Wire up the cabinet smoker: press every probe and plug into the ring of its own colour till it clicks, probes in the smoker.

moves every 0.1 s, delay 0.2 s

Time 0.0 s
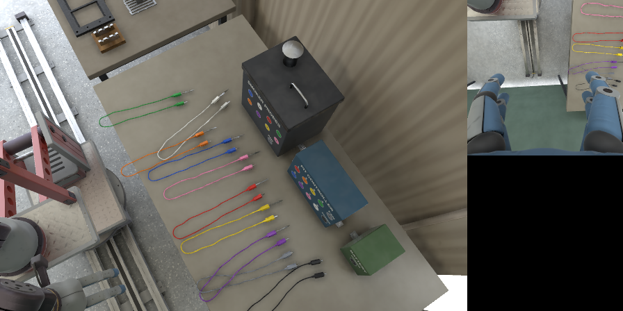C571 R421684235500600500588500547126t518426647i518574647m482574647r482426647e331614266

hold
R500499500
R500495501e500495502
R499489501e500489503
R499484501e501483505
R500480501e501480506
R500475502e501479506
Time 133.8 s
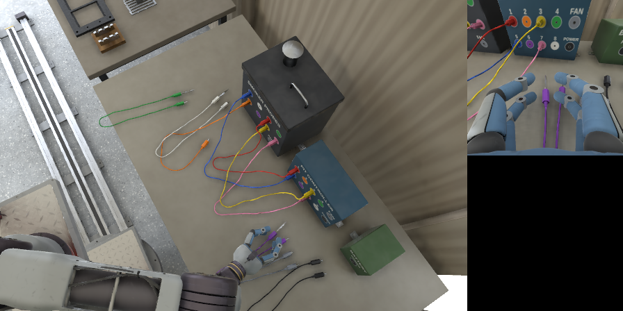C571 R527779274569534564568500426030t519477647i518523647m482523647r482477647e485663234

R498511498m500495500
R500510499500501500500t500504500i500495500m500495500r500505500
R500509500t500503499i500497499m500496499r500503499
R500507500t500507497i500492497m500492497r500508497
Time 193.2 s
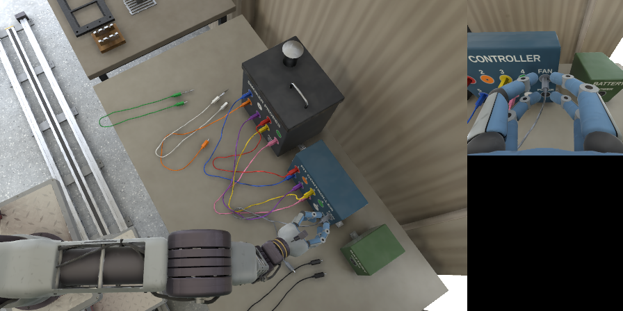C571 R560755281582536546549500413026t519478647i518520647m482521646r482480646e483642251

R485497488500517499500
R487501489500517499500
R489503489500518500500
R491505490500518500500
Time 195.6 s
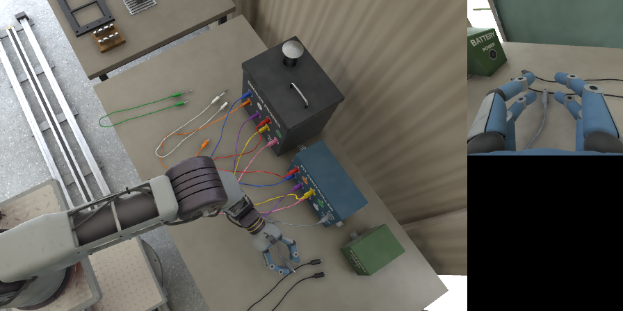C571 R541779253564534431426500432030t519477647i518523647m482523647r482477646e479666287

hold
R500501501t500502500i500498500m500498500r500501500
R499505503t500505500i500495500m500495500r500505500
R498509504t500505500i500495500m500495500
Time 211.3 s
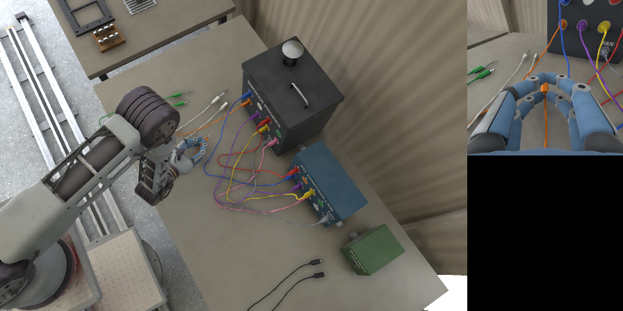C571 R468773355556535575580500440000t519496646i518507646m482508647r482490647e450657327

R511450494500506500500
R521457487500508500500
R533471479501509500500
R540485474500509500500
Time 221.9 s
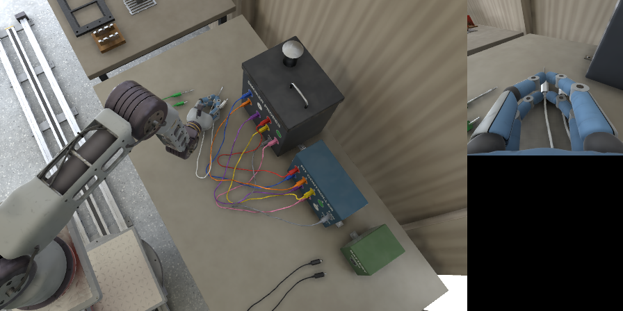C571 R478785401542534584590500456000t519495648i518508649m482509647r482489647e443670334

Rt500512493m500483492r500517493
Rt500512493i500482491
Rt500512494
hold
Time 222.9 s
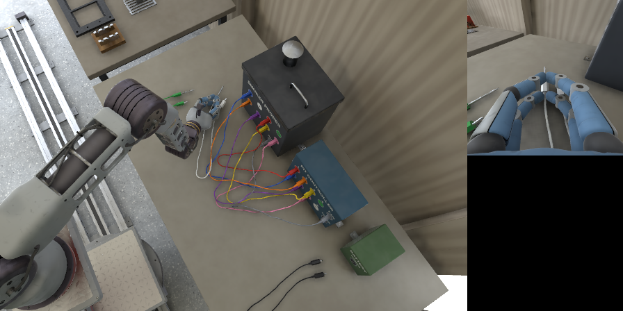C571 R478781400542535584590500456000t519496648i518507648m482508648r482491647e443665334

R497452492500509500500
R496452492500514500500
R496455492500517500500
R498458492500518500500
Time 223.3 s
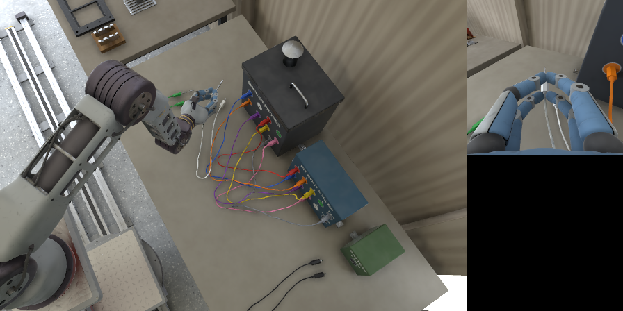C571 R477761396551535578584500445000t519496648i518507648m482508648r482491647e437646335

R500462489500518500500
R504465484500518500500
R511471475500518499500
R518479467500517499500
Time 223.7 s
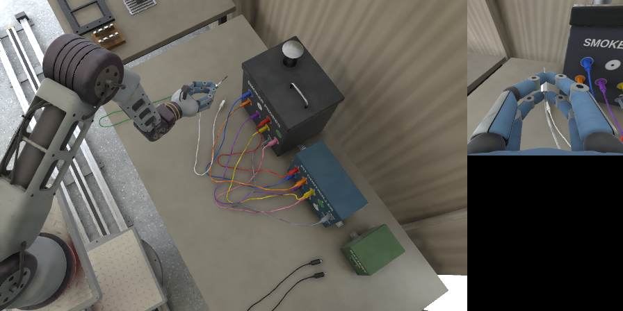C571 R478744391570535563567500426000t519496648i518507648m482508648r482491647e426629336

R523490462500514500500
R527497460500510500500
R529505461
R528510466
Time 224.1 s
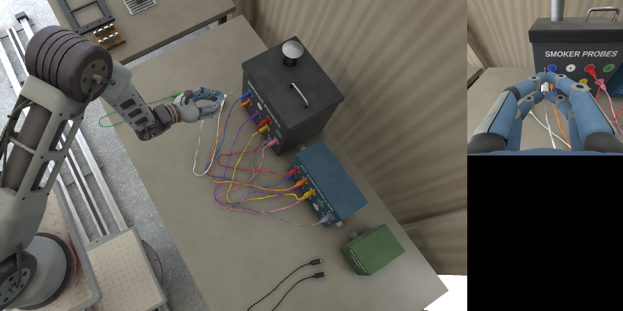C571 R487739375581535548551500414000t519496648i518507648m482508648r482491647e429623332

R522515479
R515517492
R508512499
hold
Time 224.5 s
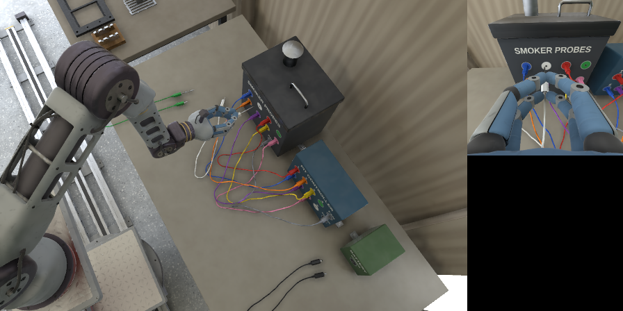C571 R497744365581534547550500413000t519496648i518507648m482508648r482491647e440628327

hold
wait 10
R501500500
R503500502
R506499503499500501500
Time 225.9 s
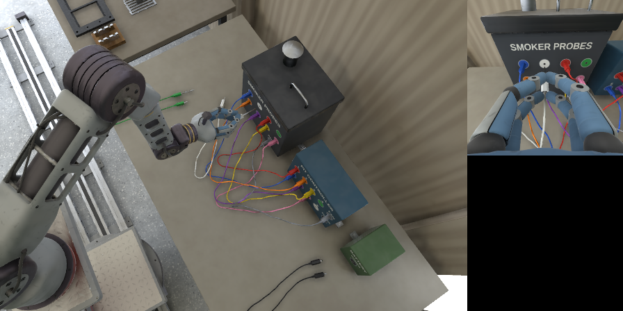C571 R497746365581534547550500413000t519496648i518507648m482508648r482491647e440630327

R506499503
R504500502
R503500502
R503500502
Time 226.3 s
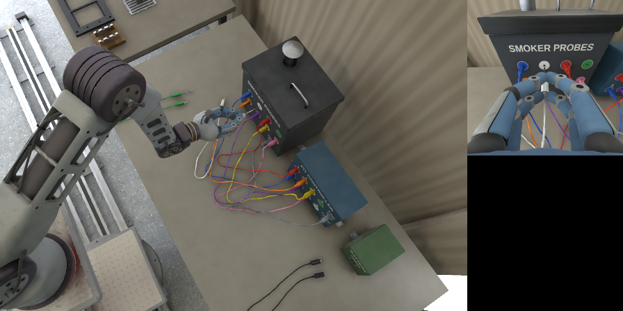C571 R499745366581536547550500413000t519496648i518507648m482508648r482491647e441629327

R504500502
R503500502
R502500501
hold
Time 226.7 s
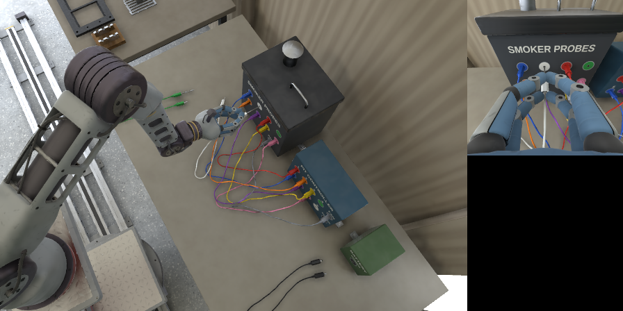C571 R501745367581536547550500413000t519496648i518507648m482508648r482491647e441629326

hold
hold
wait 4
R506500504
R512500507
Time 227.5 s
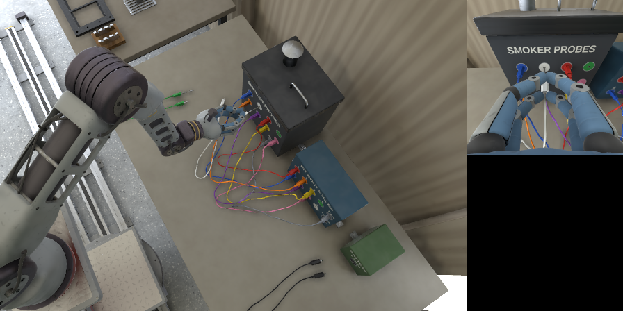C571 R501745367581536547550500413000t519496648i518507648m482508648r482491647e442629326

R514500509
R514499508
R515499508
R515500508
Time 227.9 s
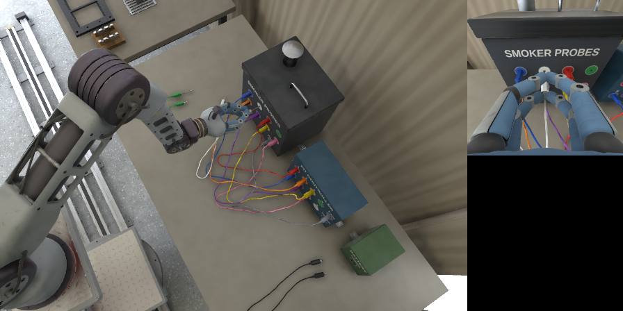C571 R505746370581536547550499413000t519496648i518507648m482508647r482490647e443630326

R517498511
R521498513m500483493
R516499509
R514499508
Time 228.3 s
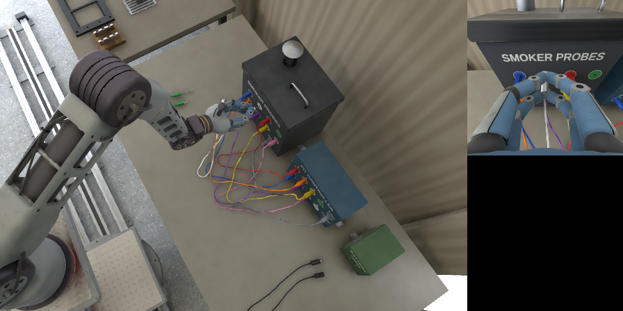C571 R510746373581537546550499413000t519496648i518507648m482508647r482490647e444631325

R510499506
hold
hold
hold
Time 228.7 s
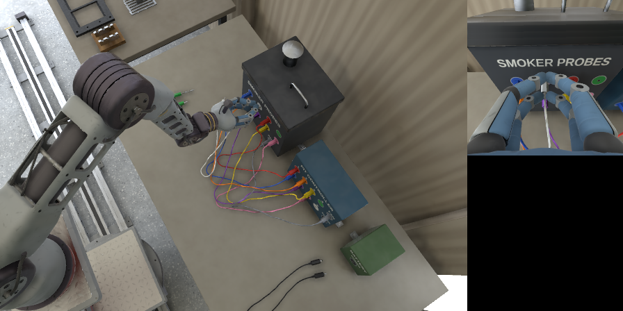C571 R512745374580537546550499413000t519496648i518507648m482508647r482490647e445631324

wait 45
R504500502t500511494i500483491m500484493r500516493
R498500499t500503497i500492495m500492496r500509496
R491496495t500490499i500506498m500506499r500496499
R482492492501499499500t500482499i500515499m500514499r500488499
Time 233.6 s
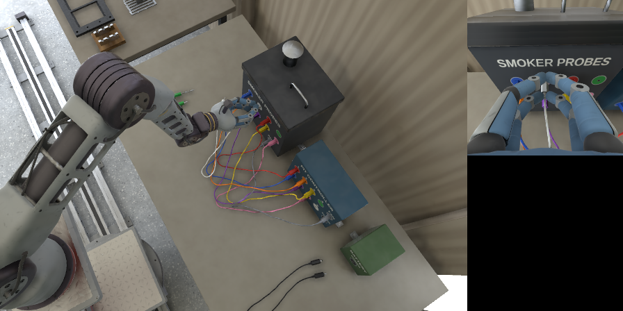C571 R512745373581536546550500413000t519496647i518507648m482508647r482490647e445631325

R470488494501496499500t500483500i500516500m500517500r500485500
R463487501500492500500m500512501r500489501
R465489515500487500500
R471494529500483500500
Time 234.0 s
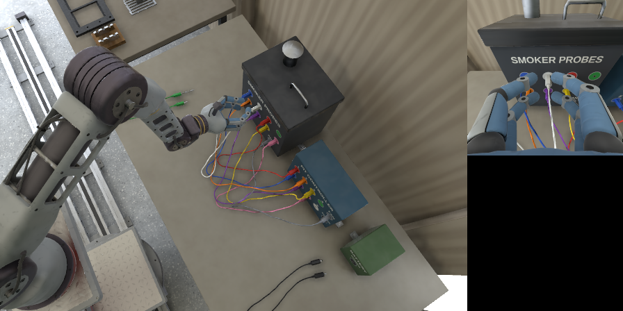C571 R500741372578535551555500417027t519478647i518521647m482522646r482478646e440625325

R478499535500482500500
R483502534500482500500
R487510531501481500500
R490518527501481500500
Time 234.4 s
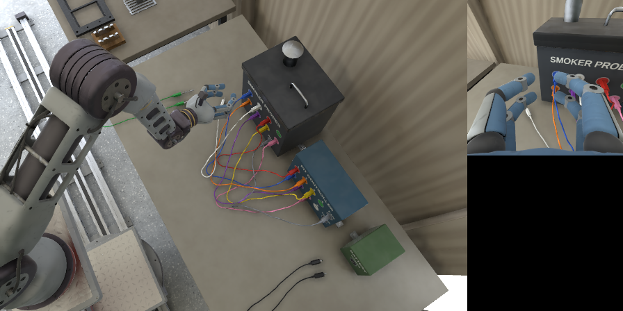C571 R489739386563535569574500433030t519477647i518523647m482523647r482477647e438624326

R494528521500481500500
R497536514500481500500
R500544507500481500500
R502548503500482500500
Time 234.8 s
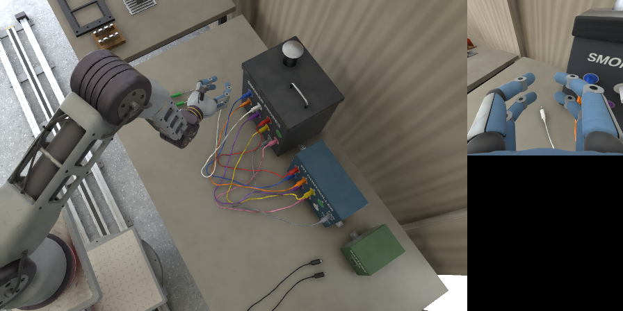C571 R485750396542535584590500456030t519477647i518523647m482523647r482477647e445636326

R503550502500487500500
R503549502501492500500
R502541502
R502531501500499500500
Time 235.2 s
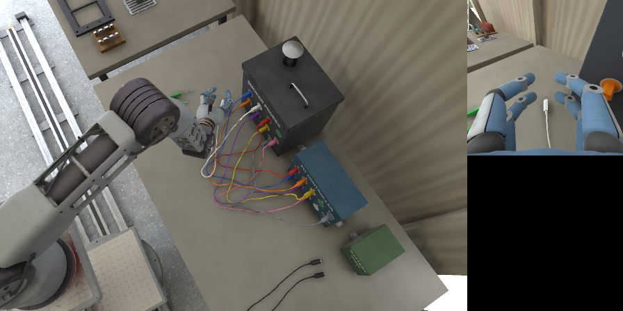C571 R485771398524534591597500474030t519477647i518523647m482523647r482477647e454657324

R501516501
hold
R500500500
hold
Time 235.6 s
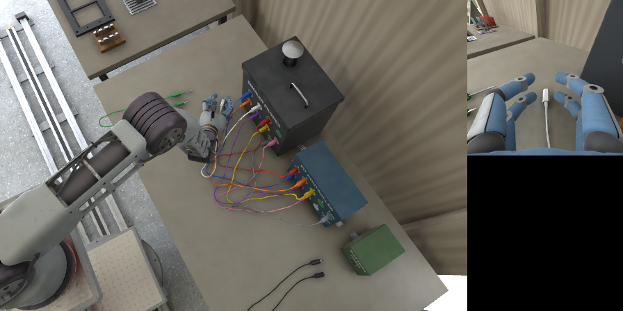C571 R486779398524534591597500475030t519477647i518523647m482523647r482477647e455666324

R500501500t500502500i500498500m500498500r500502500
R500505499500501500500t500505500i500495500m500495500r500505500
R500509498500502500500t500505500r500505500
R500510498t500505500i500495500m500495500r500505500
R500510499t500503499i500496499m500496499r500504499
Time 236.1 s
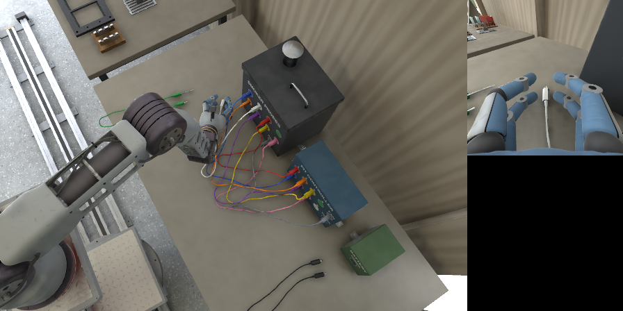C571 R486781398525534591596500474023t519481647i518520647m482520647r482481647e454667324

R500509500t500506498i500491497m500491497r500509497
R500508500t500501500i500499500m500499500r500501500
Rt500503499i500496499m500496499r500504499
Rt500498501i500503501m500503501r500497501
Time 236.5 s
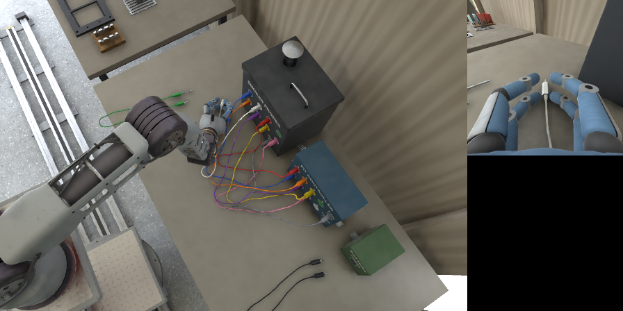C571 R486785397525534591596500473011t519486645i518513645m482513645r482487645e454671324

R500500500i500502501m500502501r500497501
Rt500501501i500499501m500499501r500501501
Rt500504501i500497501m500497501r500503501
Ri500496500m500496500
Rt500505500i500495500m500495500r500505500
Rt500506500i500495500m500495500r500506500
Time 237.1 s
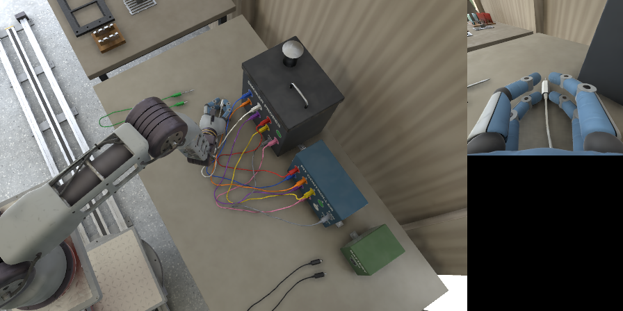C571 R486785397525534591596500473008t519488647i518512647m482513647r482487647e454671324

Rt500506500i500495500m500495500
Rt500505500i500495500m500495500r500506500
Rt500502499i500497499m500496498r500505498
Rt500505497i500493496m500491496r500509495
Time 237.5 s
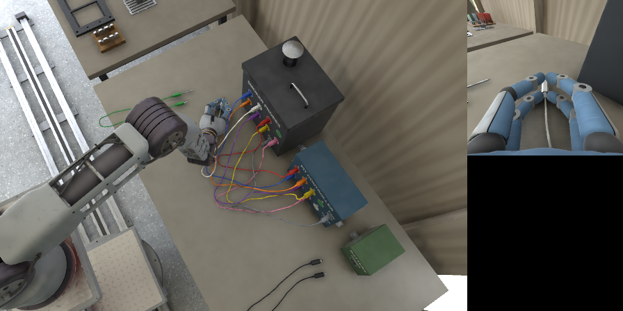C571 R486785397525534591596500473000t519494647i518508647m482509647r482490648e454671324

Rt500510495i500486493m500484493r500517492
Rt500511495i500485493m500484493
Ri500486494m500484493r500517493
hold
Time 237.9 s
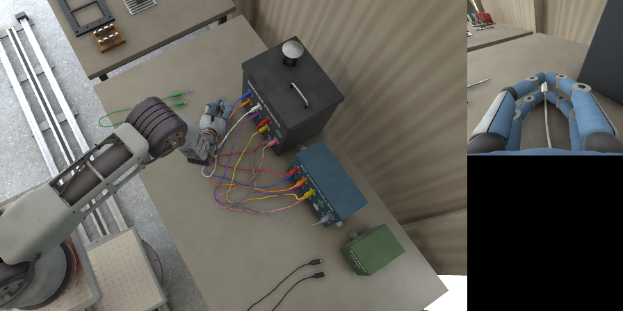C571 R486785397525534591596500473000t519495646i518506646m482509647r482491647e454671324

R500495499
R500484498
R500469498
R499458498
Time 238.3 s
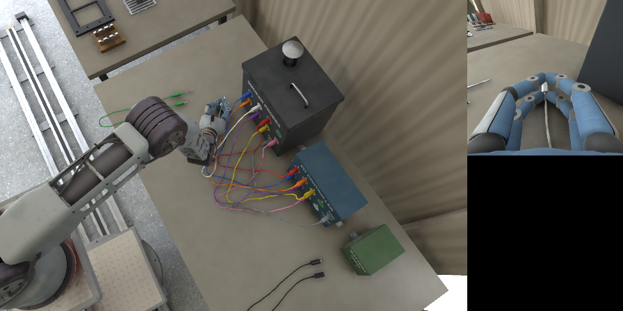C571 R486782397525534591596500473000t519495646i518506646m482509647r482492647e455668324

R499451499
R499447500
R500446498500501500500
R502447496500504500500
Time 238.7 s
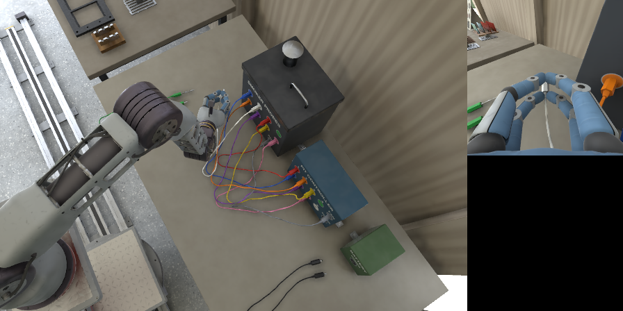C571 R485762396525534590596500473000t519495646i518506646m482509647r482492647e453648323

R507453487500506500500
R514462475500507500500
R522475464500509500500
R525489459500510500500
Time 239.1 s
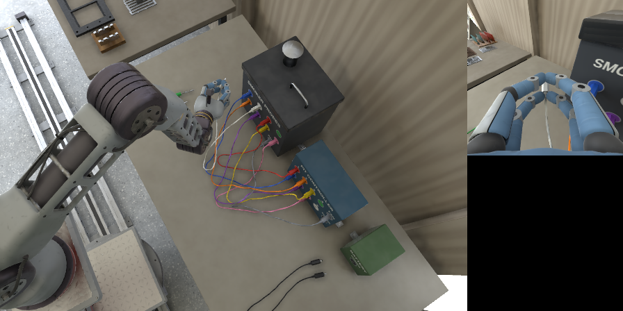C571 R489742390533534588594500465000t519495646i518506646m482509647r482492647e451629318

R527497455500511500500
R528499455501511500500
R527500455500512500500
R527501455500512500500
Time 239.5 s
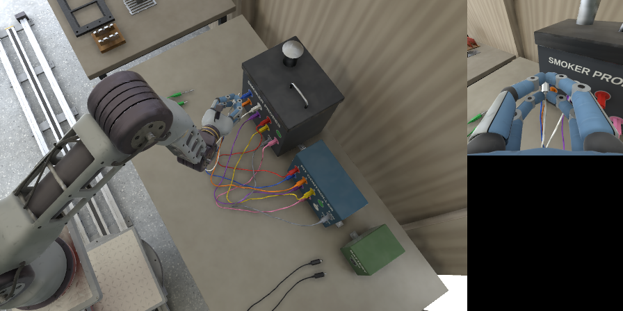C571 R500739371546534582587500451000t519495646i518506646m482509647r482492647e457624308

R527501455500513500500
R527501455500513500500
R527500456500513500500
R528500455500513500500
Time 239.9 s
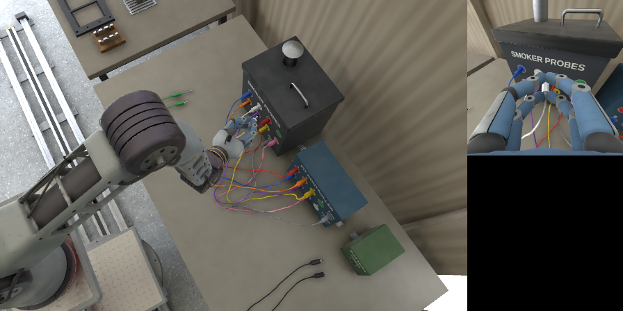C571 R512739352560534572577500436000t519495646i518506646m482509647r482492647e462624299

R527500455500512500500
R527500455500511500500
R528500455500511500500
R528500455500511500500
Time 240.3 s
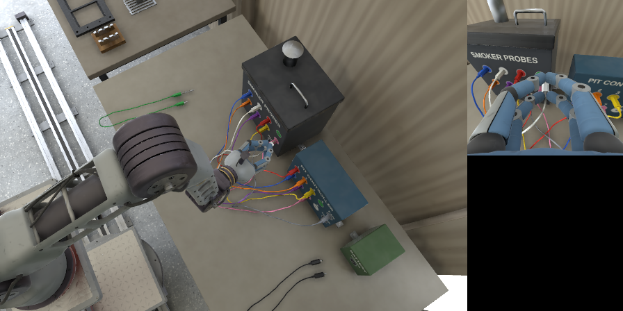C571 R524739332572534561565500424000t519495646i518506646m482509647r482492647e468623288

R528500455500509500500
R527500455499508500500
R528500455499506500500
R528501455500504500500
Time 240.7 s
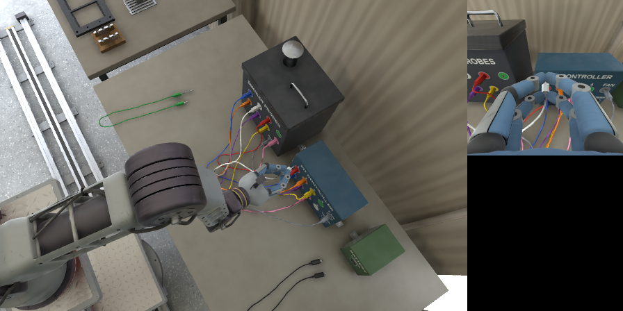C571 R536739312579535550553500415000t519495646i518506646m482509647r482492647e472624276

R527509457
R524521462
R519534472
R511545484
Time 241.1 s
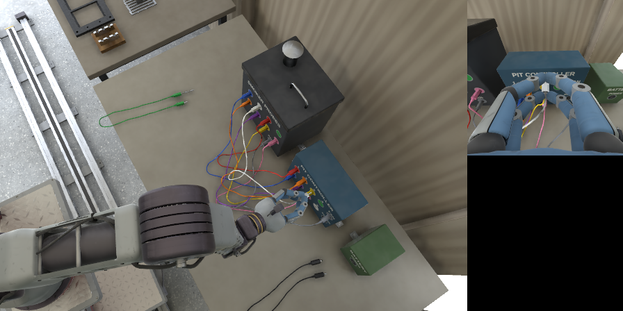C571 R548743294581535547550500414000t519495646i518506646m482509647r482492647e478629261

R505551494
R503551499
R501544501
R501535501
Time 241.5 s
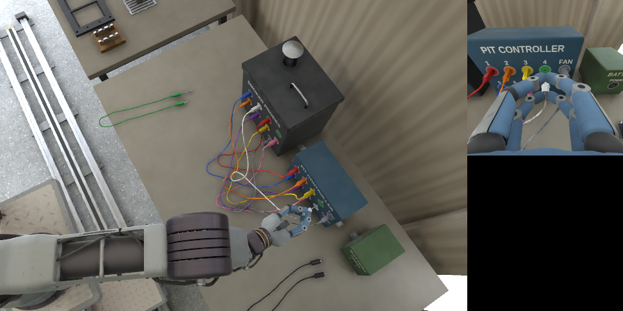C571 R551764289581535548551500414000t519495646i518506646m482509647r482492647e484649258

R501522500
R500510500
hold
hold
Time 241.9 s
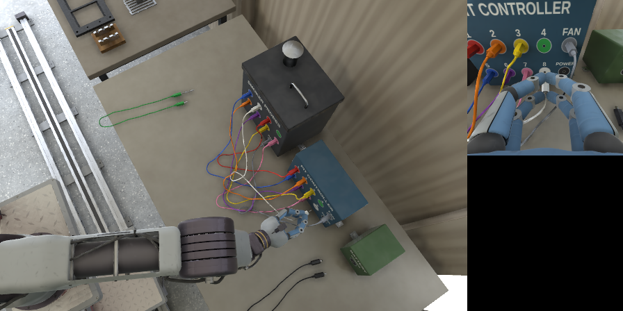C571 R551774289581534547550500414000t519495646i518506646m482509647r482492647e485659258

hold
R504500503
R507500505
R508500505499499500500
R508500504499499501500
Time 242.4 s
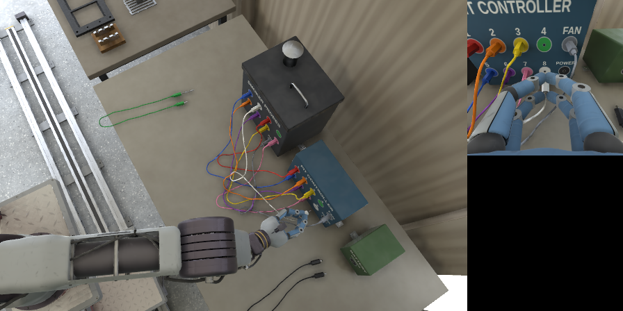C571 R552774290581535547550500414000t519495646i518506646m482509647r482492647e485659259

R507500504
R505500503
R503500502
R503500502
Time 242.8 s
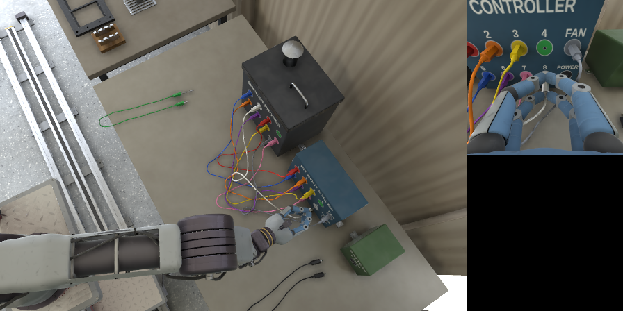C571 R555774292580536548551500414000t519495646i518506646m482509647r482492647e485659260

R503500503
R503500502
hold
R502499501
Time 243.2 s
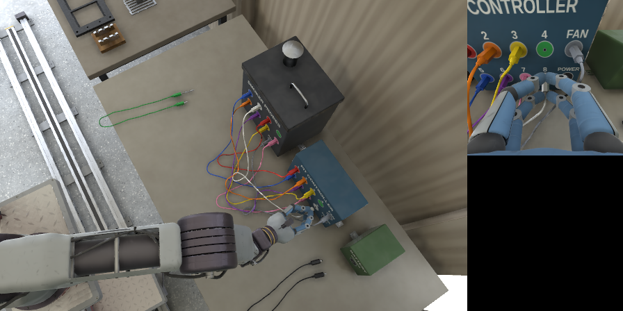C571 R556774293580536548551500414000t519495646i518506646m482509647r482491647e485659260

hold
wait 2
R505500503
R508499505
R510499506
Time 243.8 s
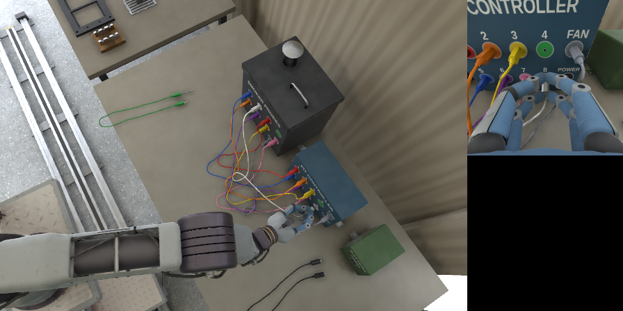C571 R557774293580536548551500414000t519495646i518506646m482509647r482491647e485659260

R510499506
R511498506
R512497507
R513497507
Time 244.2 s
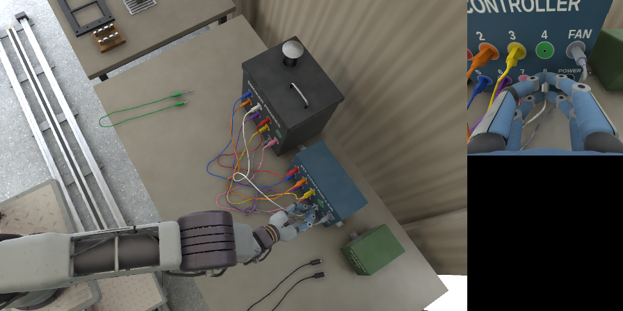C571 R558775294580537547551500414000t519495646i518506646m482509647r482491647e485659261

hold
R509499505
hold
R508499505t500509496r500516493
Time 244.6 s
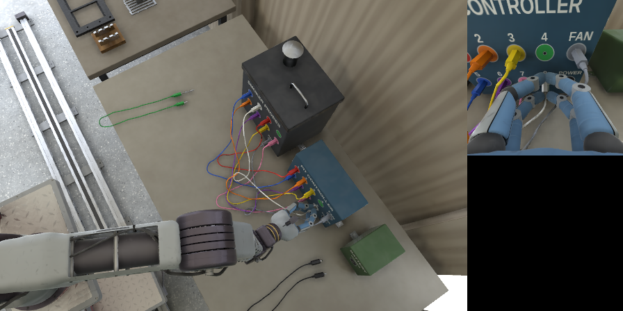C571 R559774294580538547551500414000t519495646i518506646m482509647r482491647e485659261

R504500502t500503498i500493497m500490496r500509496
R498499499t500491500i500506500m500504499r500496499
R491495496t500483500i500515500m500513500r500487500
R484488493t500484501i500516501m500514500r500485500
R479474493t500490500m500512500
R476462497t500496500i500506500m500505500r500495500
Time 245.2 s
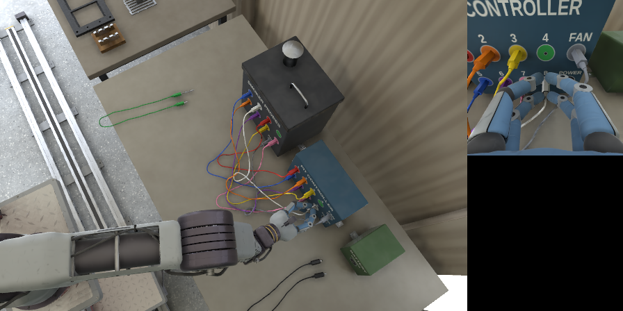C571 R556773293580536548551500414014t519484646i518514646m482515646r482485646e485657260

R474455502
R474456509
R470462519500501500500
R465473528500502500500
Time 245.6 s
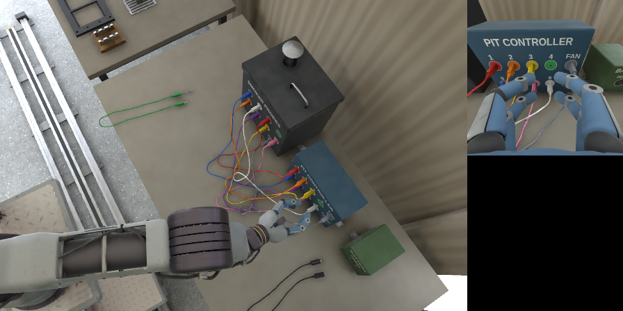C571 R546756293580536548551500414030t519477647i518523646m482523646r482477647e481638262

R463485535
R463495539501502499500
R462500541
R462501541500502500500
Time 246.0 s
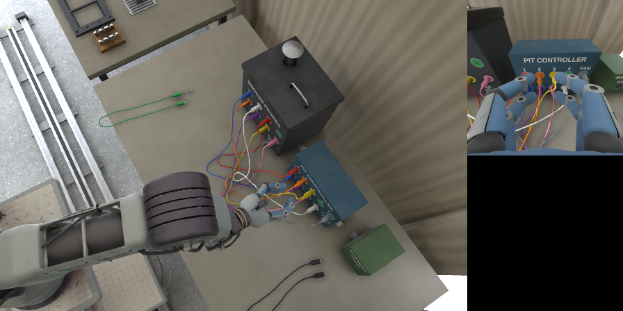C571 R531746305581536546549500413030t519477647i518523646m482523646r482477647e474629277

R463501541500503500500
R462501542500503500500
R462501541500502500500
R462502541500502500500
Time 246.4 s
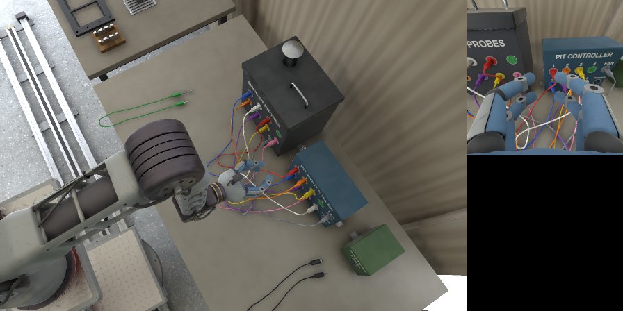C571 R515747323583535543546500411030t519477647i518523646m482523646r482477647e464630300

R463502541500503500500
R463501542500503500500
R462501542500503500500
R462501541500503500500
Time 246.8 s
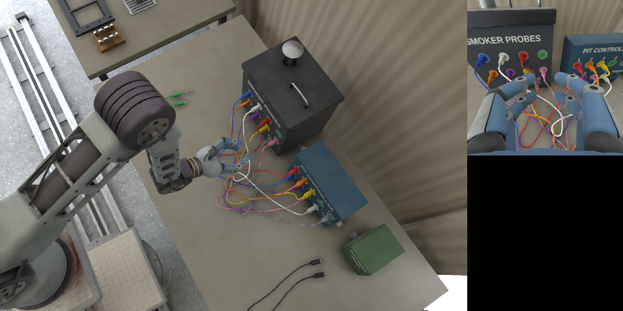C571 R499747340585535540543500410030t519477647i518523646m482523646r482477647e448630321

R462501541500503500500
R463501541500503500500
R462501541500502500500
R462501541500502500500
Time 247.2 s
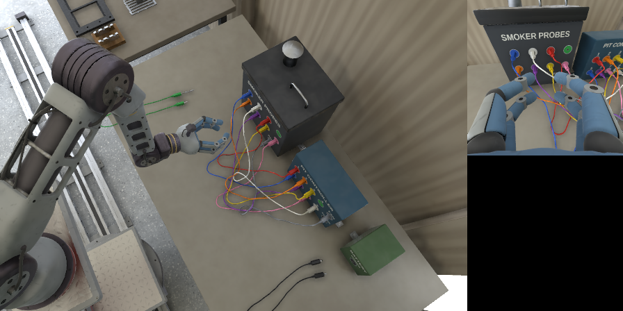C571 R483747358586535536539500408030t519477647i518523646m482523646r482477647e426631337

R462501542500503500500
R463501542
R463500541500502500500
R463501540500502500500
